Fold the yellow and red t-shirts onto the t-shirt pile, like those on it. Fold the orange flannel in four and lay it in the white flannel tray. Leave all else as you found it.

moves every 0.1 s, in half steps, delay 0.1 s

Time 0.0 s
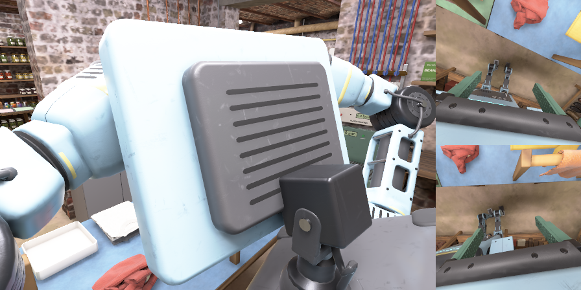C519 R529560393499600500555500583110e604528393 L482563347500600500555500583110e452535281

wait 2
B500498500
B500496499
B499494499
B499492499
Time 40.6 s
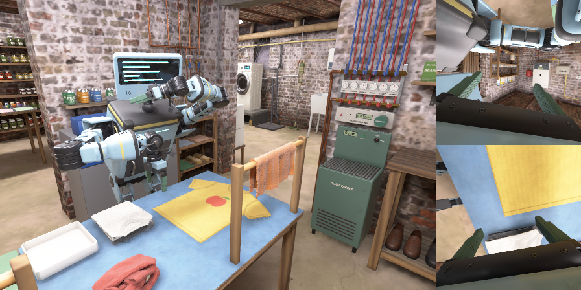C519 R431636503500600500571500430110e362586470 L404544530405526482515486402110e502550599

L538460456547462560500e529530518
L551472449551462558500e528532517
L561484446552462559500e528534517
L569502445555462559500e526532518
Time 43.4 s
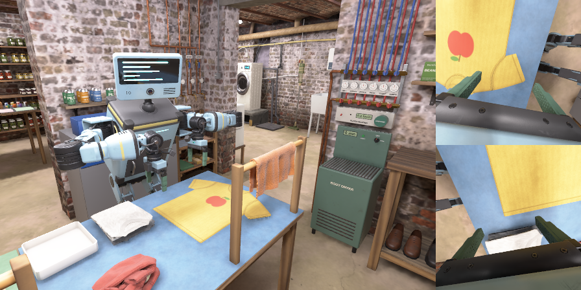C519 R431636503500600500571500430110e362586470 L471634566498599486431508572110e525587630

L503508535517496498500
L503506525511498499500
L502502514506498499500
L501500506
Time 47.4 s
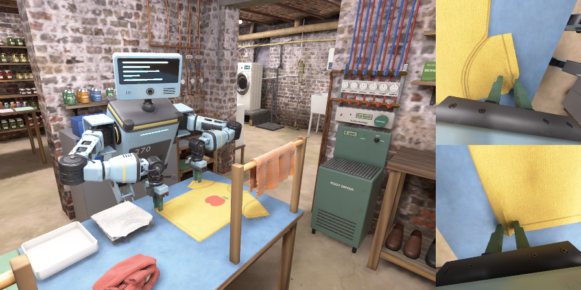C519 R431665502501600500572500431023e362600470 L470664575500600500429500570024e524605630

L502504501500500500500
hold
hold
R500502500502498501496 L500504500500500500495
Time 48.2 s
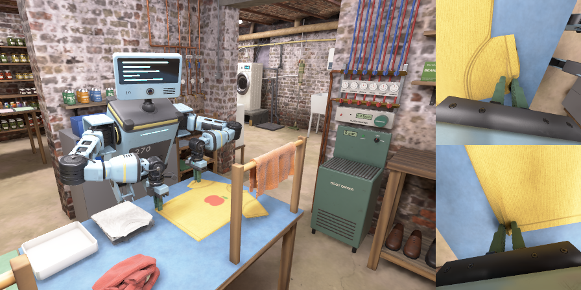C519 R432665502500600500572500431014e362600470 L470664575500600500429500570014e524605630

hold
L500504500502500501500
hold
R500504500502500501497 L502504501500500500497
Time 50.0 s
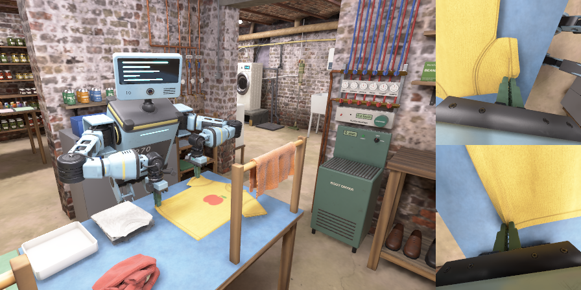C519 R431659502500600500572500431004e361598470 L470657575500600500429500570003e525602630

R493446505505500497500e488470498 L497432500496500505500
R494450508505500497500e484476498 L497432500495500506500
R493450509505500497500 L499434502496500505500
R490450510505500497500 L500434503496500505500
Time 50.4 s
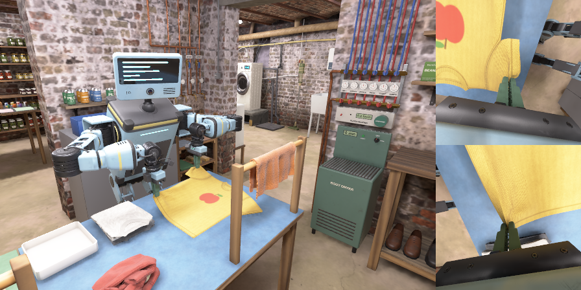C519 R430647504503600503572500431004e359592469 L470642575497600497429500570003e525593632

R490450510504500495500 L500434503496500505500
R491450511504500495500 L500434503496500505500
R490450510505500497500 L500434503496500505500
R490452510505500497500 L500434503496500505500
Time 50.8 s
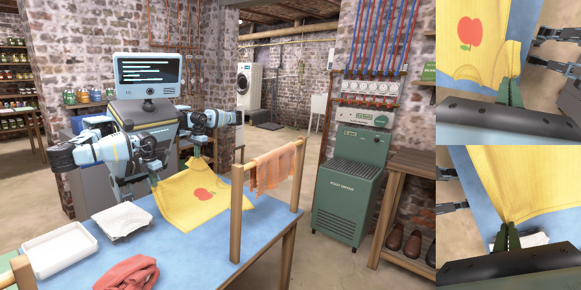C519 R427634506507600507572500430004e354587469 L470625576493600493429500570003e525584635

R490450510505500497500 L502434501496500505500
R490448510504500498500e494488501 L502434501496500505500e495466509
R490450510502500497500e489472501 L500436503498500503500e495462509
R490448513504500495500 L500434503498500503500e497470508
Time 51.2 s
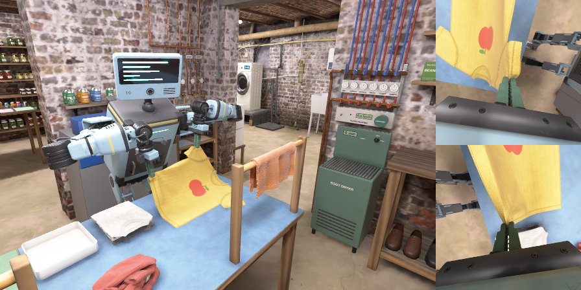C519 R425624508509599510572500431004e353585469 L470613576490599491429499570003e525579637

R488446511505500497500 L499432502495500503500e496476505
R490446510504500498500 L499434502495500503500e495474503
R490444510505500497500 L500436503496500505500e493472505
R488442511505500497500 L500436503496500505500
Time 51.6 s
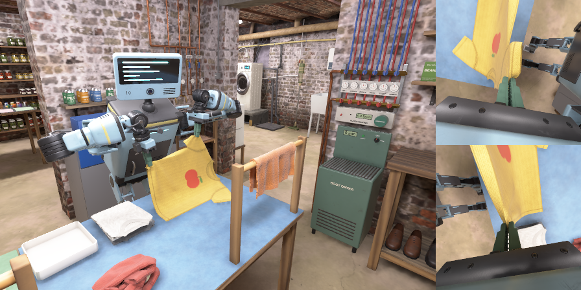C519 R423610511513598513572500431004e349577470 L470596577487598487429500570003e523571639

R490442513504500495500 L500434503496500505500
R490440513504500495500 L499432502496500505500
R488440511505500497500 L500434503496500505500
R488438511 L499434504495500503500
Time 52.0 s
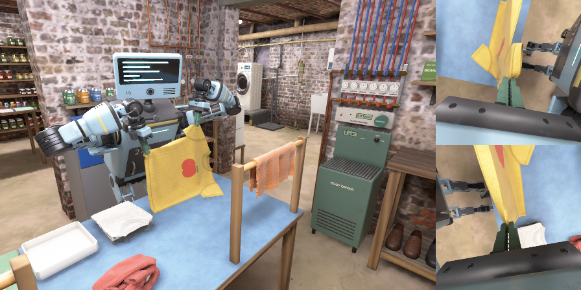C519 R420598513516597516572500431004e348573471 L470583577484598485428499570003e522567638

R490438513502500497500e497468508 L498434503495500503500e489468501
R490438513504500495500 L499436504498500503500
R490438513505500497500 L499436504498500503500
R490436513505500497500 L499436502495500503500
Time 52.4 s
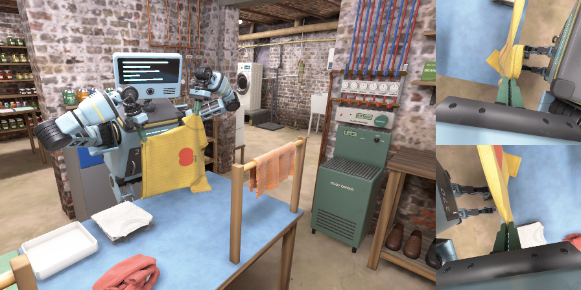C519 R418584516519596519572500431004e348567473 L470568579482597482429500570003e520561638

R490436513504500495500 L500438503495500503500
R489436514502500497500 L500438503496500505500
R489436514504500498500e500466513 L498436503496500505500
R490438513505500497500 L499438504498500503500
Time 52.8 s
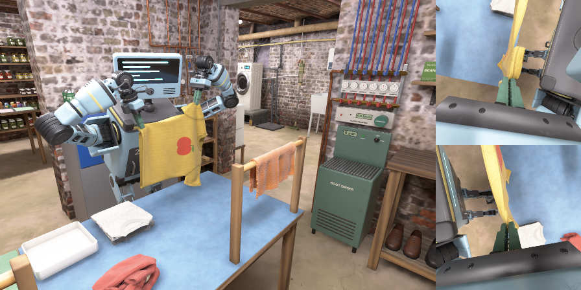C519 R415568520521595522572500431004e349559475 L470552579478595478429500570003e516553635

R490438513504500495500 L499442504496500502500
R490450510502500497500 L499454502496500502500e486476499
R494464508 L499466502498500503500
R498482503 L500482500
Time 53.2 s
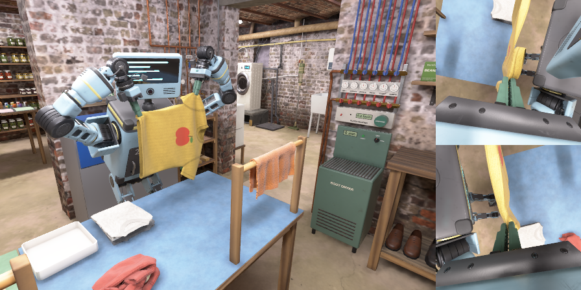C519 R413557522524594524572500431004e349554478 L469542580476594476429500570003e513548634

hold
hold
hold
hold
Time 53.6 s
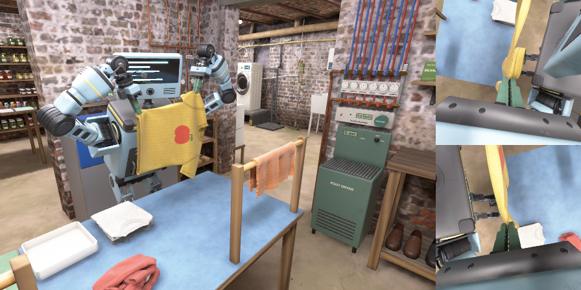C519 R413556522524594524572500431004e350554478 L469541580476594476429500570003e513548634

hold
hold
hold
hold
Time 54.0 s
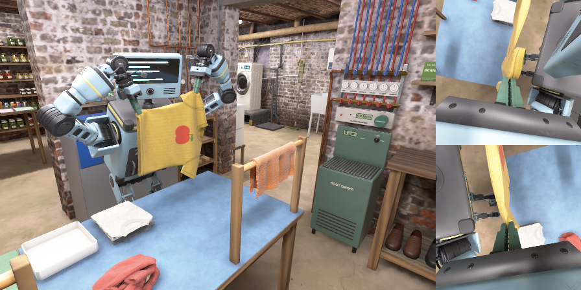C519 R413556522524594524572500431004e350554478 L469541580476594476429500570003e513548634

hold
hold
hold
hold
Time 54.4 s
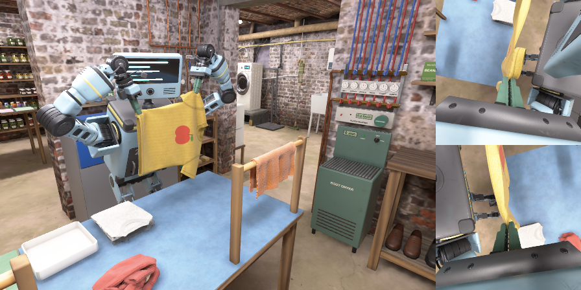C519 R413556522524594524572500431004e350554478 L469541580476594476429500570003e513548634

hold
hold
hold
hold
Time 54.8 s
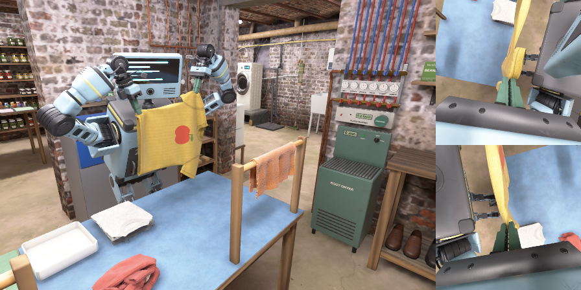C519 R413556522524594524572500431004e350554478 L469541580476594476429500570003e513548634

hold
hold
hold
hold
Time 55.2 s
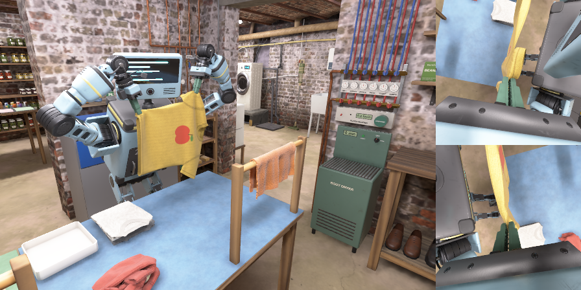C519 R413556522524594524572500431004e350554478 L469541580476594476429500570003e513548634

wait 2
R500502500
R498512503 L498510503501500498500
R498524503498500503500 L495524506504500495500
R501538498495500506500 L499538502505500494500
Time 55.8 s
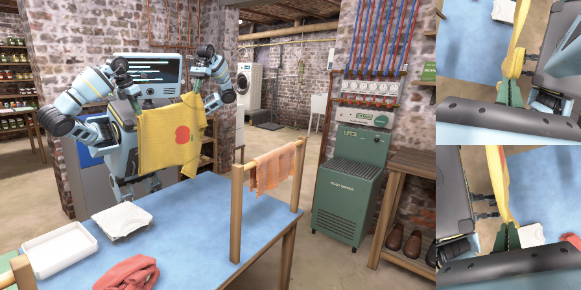C519 R413557522524594524572500431004e349555477 L469542580476594476429500570003e513548634

R509548492495500506500 L508548493507500495500
R521548481495500506500 L521546481505500497500
R528542471496500505500e512514494 L527538473504500495500
R532538469496500502500e509512495 L531536471504500495500
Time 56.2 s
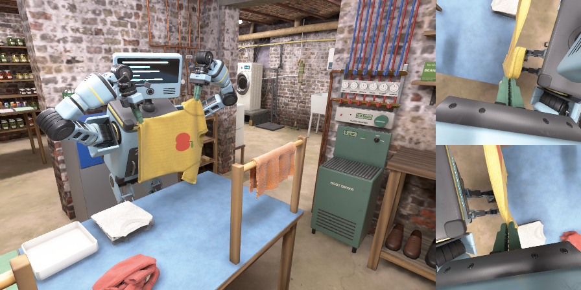C519 R415567520519596521572500431004e351558476 L471552579480596480429500570003e516552634

R532536469 L531536471502500497500e508516496
R533534468497500500500 L532534469501500496500e504506508
R535534466496500502500 L533534468e502504507
R533534468494502501500 L535532466498500496500e504510498
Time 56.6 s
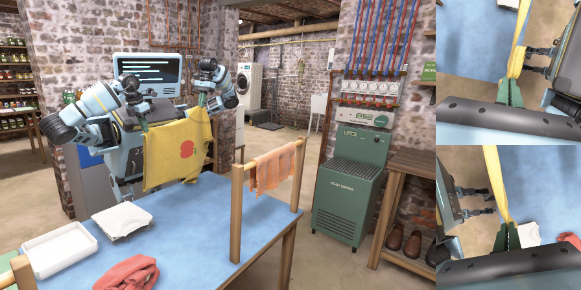C519 R422575513518597519572500431004e353562474 L478560572483597482429500570003e517555633

R533534468 L536534467
R536532467497500500500 L533534468500500497500e505512491
R536534467497500500500 L533532468501500496500e500500500
R533534468 L533532468e501502498
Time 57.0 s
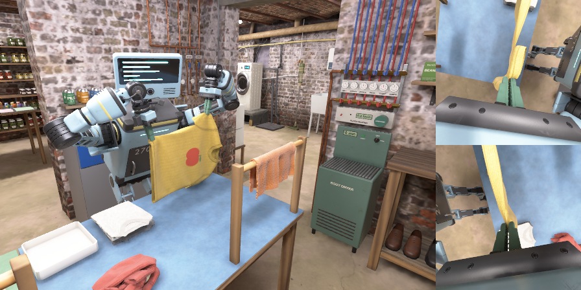C519 R430583506517597516572498430004e357566473 L485567564485597482429502570003e518558632

R533534468497500498500 L533532468500498497500
R533534468496500499500 L533534468500498497500
R533534468 L533536468500500497500
R535534469497500500500 L535536469499500494500
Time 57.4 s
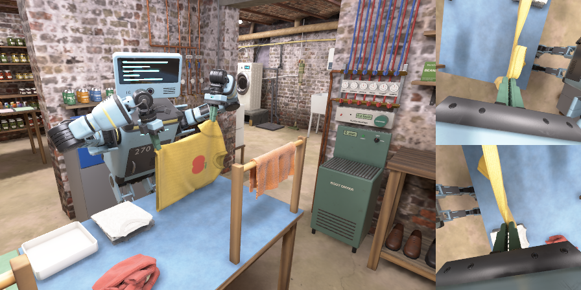C519 R438592498518598513572497430004e362570472 L493575556487598482428503570003e519561629

R533536468496500499500 L535534469
R532536469 L532534469498500496500
R532538469496500499500e513510500 L532536469498500496500
R533538468496502499500 L532538469501500496500
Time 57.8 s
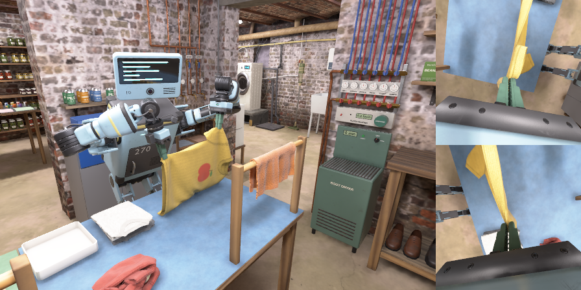C519 R446600491518598511572495430004e366574472 L501583549490598482429506570003e520565626

R533536468496502499500 L532538469501498496500
R534538470496500499500 L532536469498498496500e500508487
R532536469 L532536469498500496500
R532538469497500498500 L531536471498500496500
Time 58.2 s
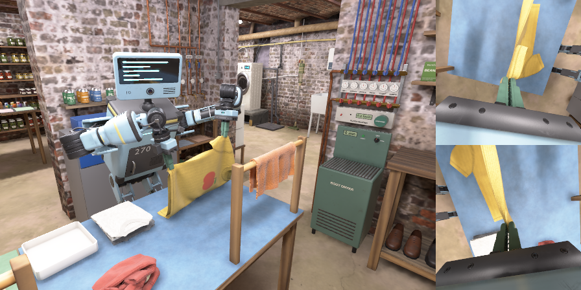C519 R452607484518598508571493430004e369576472 L507591543492598482428507569003e521567623

R532538469 L531538471499500494500
R532540469496502499500 L532538469
R532538472494500498500 L531538471501500496500
R531540471496500499500 L531538471499498494500
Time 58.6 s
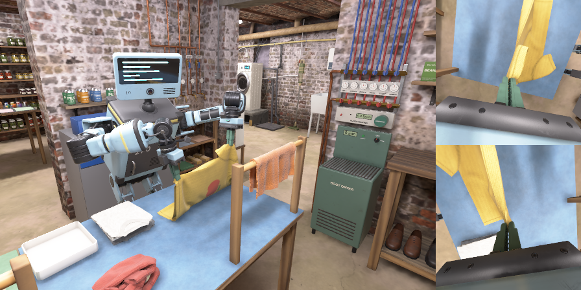C519 R459616477519598506571491430004e374580473 L514599536495598482429509569003e521571619

R531540471496500499500e528510507 L528540471499498494500
R531542471493502499500e522508507 L530538472499500494500
R531542471 L530538472499500494500
R530542472496500499500 L528540474499500494500
